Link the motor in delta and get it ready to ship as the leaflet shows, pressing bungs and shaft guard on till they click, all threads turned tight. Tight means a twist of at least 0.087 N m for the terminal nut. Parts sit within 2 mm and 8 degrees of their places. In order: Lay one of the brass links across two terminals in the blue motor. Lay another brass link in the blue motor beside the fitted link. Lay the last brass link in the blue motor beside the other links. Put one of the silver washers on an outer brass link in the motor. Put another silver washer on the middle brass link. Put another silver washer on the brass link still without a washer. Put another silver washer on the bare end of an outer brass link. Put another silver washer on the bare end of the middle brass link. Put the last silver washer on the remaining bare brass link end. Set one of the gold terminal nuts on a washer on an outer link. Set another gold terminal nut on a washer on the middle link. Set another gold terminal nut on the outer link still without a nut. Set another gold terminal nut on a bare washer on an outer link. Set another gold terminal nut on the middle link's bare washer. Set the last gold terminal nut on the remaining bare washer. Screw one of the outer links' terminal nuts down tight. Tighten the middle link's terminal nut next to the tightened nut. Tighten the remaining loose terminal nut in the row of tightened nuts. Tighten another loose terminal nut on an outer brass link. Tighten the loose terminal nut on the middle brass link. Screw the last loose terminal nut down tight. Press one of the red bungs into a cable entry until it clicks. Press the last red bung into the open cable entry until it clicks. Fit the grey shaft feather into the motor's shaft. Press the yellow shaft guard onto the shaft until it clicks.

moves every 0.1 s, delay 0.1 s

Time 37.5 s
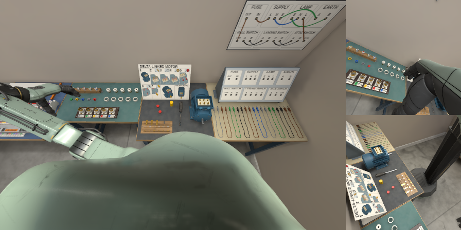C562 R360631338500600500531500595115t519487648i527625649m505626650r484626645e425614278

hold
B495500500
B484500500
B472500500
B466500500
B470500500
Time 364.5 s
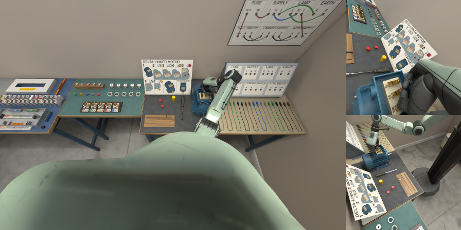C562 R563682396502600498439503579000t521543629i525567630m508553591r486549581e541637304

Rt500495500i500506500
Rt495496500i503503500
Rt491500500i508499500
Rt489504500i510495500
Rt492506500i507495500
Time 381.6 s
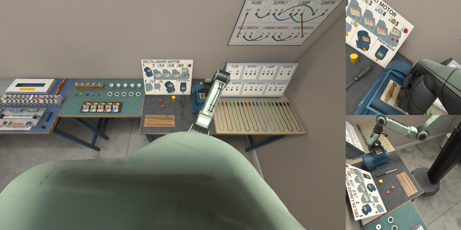C562 R564682395499599484509516598000t521544629i524567632m508554576r486552568e532644299

R501500499500514500500
R501500499500514500500
R501500499500514500500
R501500499500514500500
R501500499500514500500
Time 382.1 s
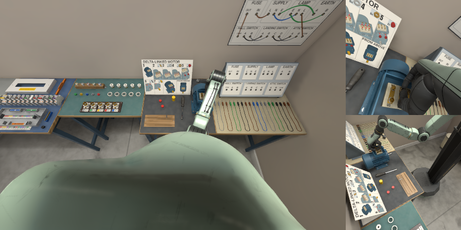C562 R564682395495599485533516593000t521544629i524567632m508554576r486552568e529645298

R501500499500514500500
R501500499500514500500
R500500499500514500500
R500501499500514499500
R500501499500513500500
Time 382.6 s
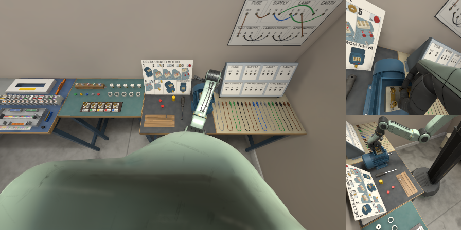C562 R564682395491599488557515581000t520544629i524567632m508554576r486552568e527646298

R500501499499513500500
R500501499499514500500
R500500499500513500500
R500500499500508500500
hold
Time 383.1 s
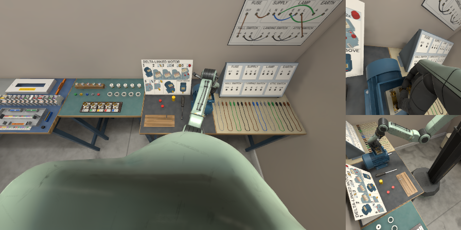C562 R564682395488599490574515565000t520544629i524567632m508554576r486552568e524646299

hold
hold
hold
hold
Rt505521487i505480486
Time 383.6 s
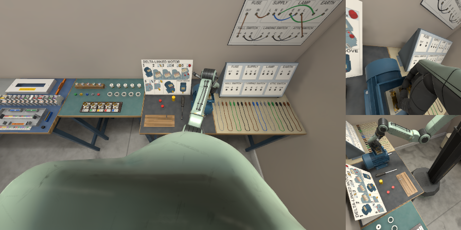C562 R564682395488599490575516564000t521544629i524567632m508554576r486552568e524646300

Rt502508496i502492496
Rt499500500i500501500
Rt500499500
Rt499498500
Ri500502500
Rt500496500i500503500
Rt500496500i499505500m500499503r500499503
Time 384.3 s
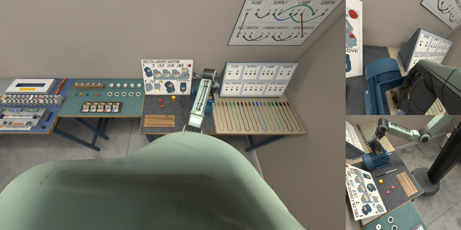C562 R564682394488599490575516564000t520542629i525569632m508554576r486552568e524646300

Rt501498499i499504499m500498508r500499506
Rm500498509r500499506
Rt501500500m500500508r500499506
Rt501500500i500499500m500500503r500498505
Ri500499500m500500503r500498505
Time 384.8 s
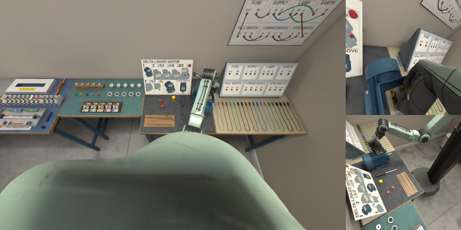C562 R564682394488599490575516564004t521539629i524574631m508552586r486550575e524646300

Rm500500503
hold
hold
R500495500500499500500
R501490500500498500500
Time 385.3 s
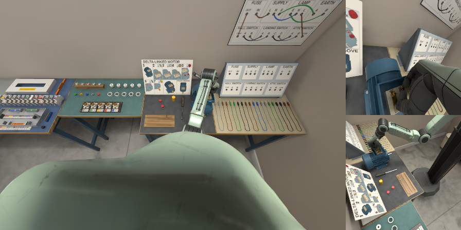C562 R563681394488599490575516564004t522539629i524573631m508552589r486549579e524646300

R502491500501493500500
R502495500501487500500
R502498500501483500500
R503499501502482500500
R503500501502482500500
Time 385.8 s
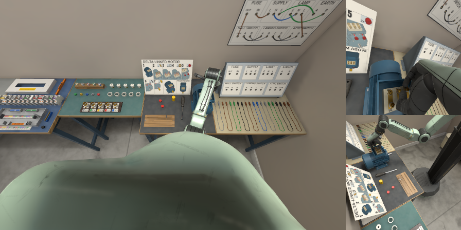C562 R564678395491599489559514579004t522539629i524573631m508552589r486549579e526646299

R503500500502482500500
R502500500502481500500
R502500500502481500500
R503500501502482500500
R503500501502482500500
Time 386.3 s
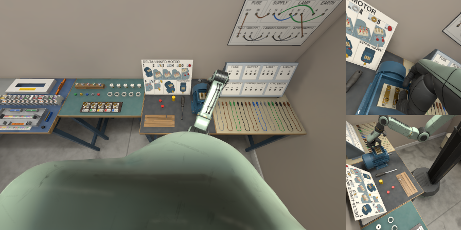C562 R566678395495599490527511596004t522539629i524573631m508552589r486549579e530646297

R503500500502482500500
R503500500501482500500
R503500501501481500500
R503500500502481501500
R503500500502482501500
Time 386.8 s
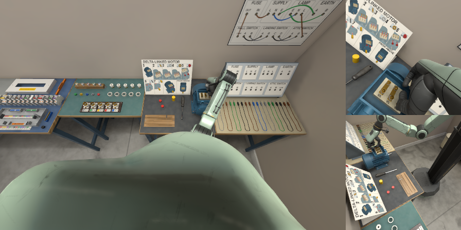C562 R568678395499600492492508599004t522539629i524573631m508552589r486549579e535643298

R502499500502482500500
R502500500502482500500
R503500500501482500500
R503500500501482500500
R503500501502482500500
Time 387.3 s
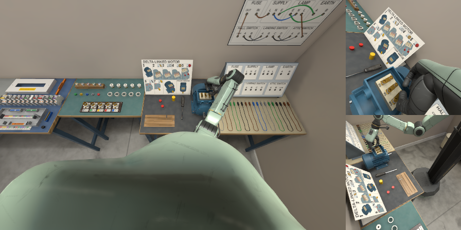C562 R569678396501600495458505591004t522539629i524573631m508552589r486549579e541639302

R502501500501485500500
R502502500501489500500
R501505500501493500500
R500507500500497500500
R500506500
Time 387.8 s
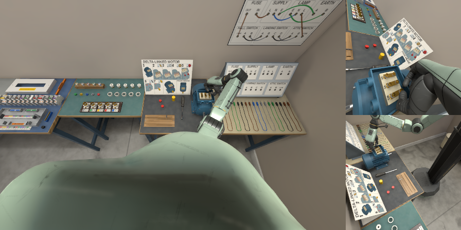C562 R570680396502600498439503579004t522539629i524573631m508552589r486549579e545634305

R500502500
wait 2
Rt500501500i500498500
Rt500504500i501495500
Rt500504500i501495500
Rt500504500i501495500
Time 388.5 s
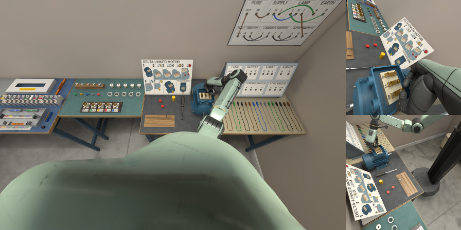C562 R571681396502600497439504579002t522541629i524571631m508552589r486549579e545634305

Rt500503500i500495500
Rt500499500i500499499
Rt500501499i500497498m500500499r500500499
Rt501502498i501497497m500500496r500500496
Rt501504498i501496498
Rm500500496r500500496
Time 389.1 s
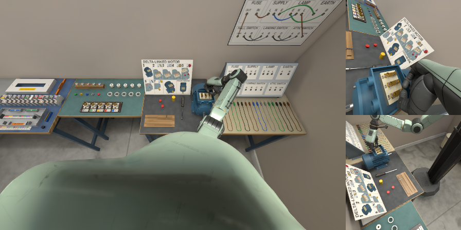C562 R570681396503600497439504579000t522543628i525567631m508552587r486549577e545634305

Rm500500496r500500497
Rm500500496r500501497
Rm500500496r500501497
hold
Rm500501497r500501497
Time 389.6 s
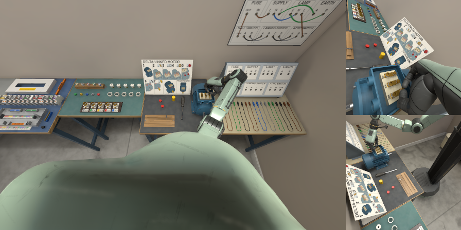C562 R571681396502600497439504579000t522543628i525567631m508552581r486550572e545634305

hold
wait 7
Rt500502499i500499499m500500501r500500501
Rt500496500i501504500m500500503r500499502
Rt499495500m500500504r500499503
Rt495496500i504503500r500499503
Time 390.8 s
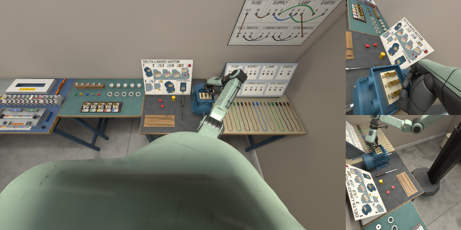C562 R571681396502600497439504579000t522542628i525569631m508553580r486550571e545634305

Rt491501500i507499500m500500503r500500503
Rt490505500i509496500
Rt493506500i506495500m500500502r500500502
Rt499506500i502495500m500500502
Rt503506499i497494499r500500502
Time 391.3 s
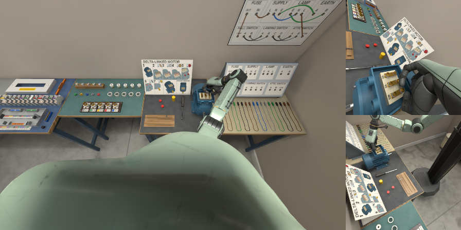C562 R571681396502600497439504579000t511545628i535567631m508553584r486549575e545634305

Rt505506499i495494498
Rt505504499m500500501
hold
Rt506502499i498497498
Rt506501499i497498498
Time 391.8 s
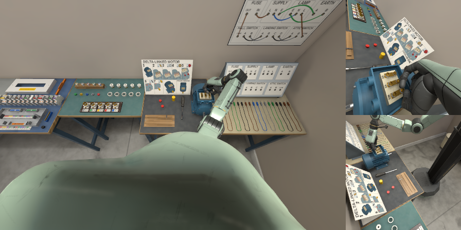C562 R571681396503600497439504579000t513548628i532564631m508553586r486550576e545634305

Rt507501499i496498498
Rt508502498i496497497r500500501
Rt508503498i497497498m500500501
Rt507503498i497497498
hold
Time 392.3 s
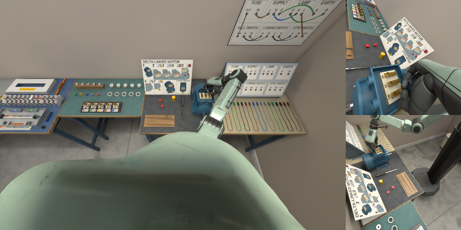C562 R571681396503600497439504579000t520545628i527567632m508553587r486550577e545634305

Rt502498500i498501499
Rt501495500i499504499
Rt501494500i500505499
Rt497496500i502503500
Rt493500500i507500500
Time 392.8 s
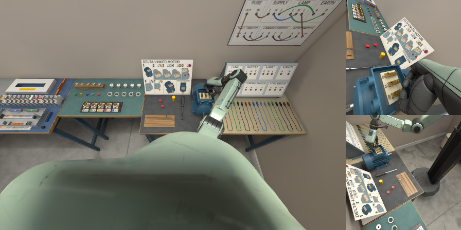C562 R570681396502600497439504579003t523540628i524571631m508553587r486550577e545634305

Rt489504500i510496500
Rt490506500i508495500
Rt495506500i503495500
Rt501506499i499494499
Rt505507499i496493498
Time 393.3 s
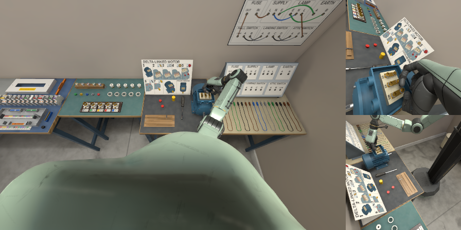C562 R571681396502600497439504579000t511545628i534566631m508553587r486550577e545634305

Rt506505499
hold
Rt505502499i497497498
Rt506502499i496497498
R500501500t507502498i496497497
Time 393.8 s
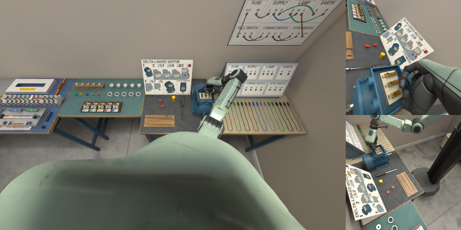C562 R571681396502600497439504579000t514547629i532565632m508553587r486550577e545634305

Rt508502498i496497497
Rt507503497i496497497
Rt506503497i496496497
Rt506504498i498496498
Rt503500500i499500500
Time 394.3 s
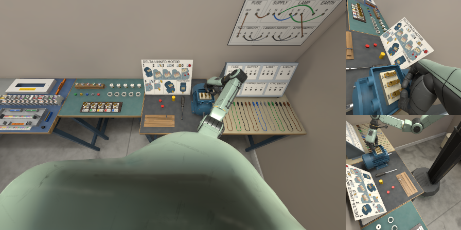C562 R571681396502600497439504579000t521544628i525567631m508553587r486550577e545634305

Rt502497500i500503500
Rt501495500i500505500
Rt499496500i501504500
Rt494499500i505502500
Rt490503500i509498500
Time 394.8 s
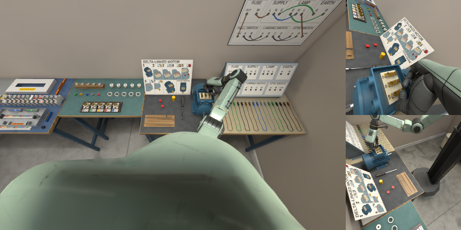C562 R570681396502600497439504579004t522539628i525571631m508553587r486550577e545634305

Rt489505500i509495500
Rt493506500i505495500
Rt499506499i500494499
Rt504506499i497494499
Rt506506499i496494498
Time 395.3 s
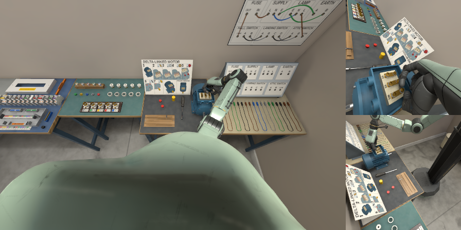C562 R570681396502600497439504579000t512547628i534565631m508553587r486550577e545634305

Rt505503500
Rt505502499i497497498
Rt506502499i497497498
Rt506502498i496497497
Rt507502497i496497497
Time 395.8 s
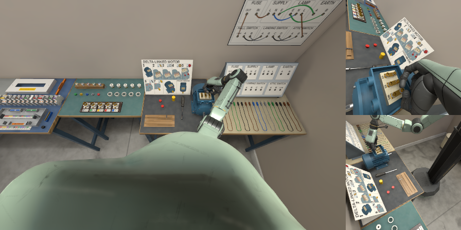C562 R571681396502600497439504579000t515546629i531565632m508553587r486550577e545634305

Rt507503497i496497497
Rt507504498i497497498
Rt506504498i497497498
hold
Rt502498500i498502500
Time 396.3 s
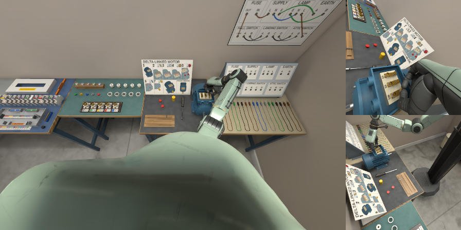C562 R571681396502600497439504579000t522544629i525567631m508553587r486550577e545634305

Rt501496500i499505500
Rt500495500i500505500
Rt496497500i503503500
Rt492501500i508499500
Rt489504500i510496500
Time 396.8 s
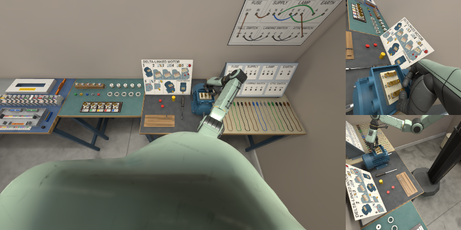C562 R570681396502600497439504579004t521539628i526572631m508553587r486550577e545634305

Rt491506500i508495500
Rt497506499i503494499
Rt502506499i498494499
Rt505506498i495493498
Rt505504500
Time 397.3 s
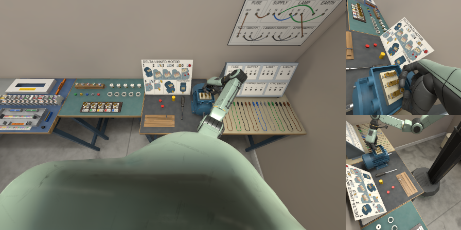C562 R570681396502600497439504579000t513548628i534563630m508553587r486550577e545634305

Ri497497499
Rt505502499i497497498
Rt507502498
Rt507502498i496497497
Rt507503497i496497497
